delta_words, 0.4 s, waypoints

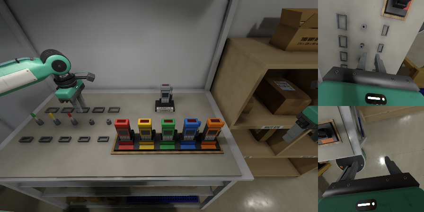R 457 352 234, 1 100 0, 100 -1 1, 80. L -347 392 419, 0 100 0, 0 0 -100, 24. Base. Camera 571, 0 67 74, 100 0 0

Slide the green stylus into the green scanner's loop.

R right 0 L left 148 down 22 away 22 tipaway 0 B500500500
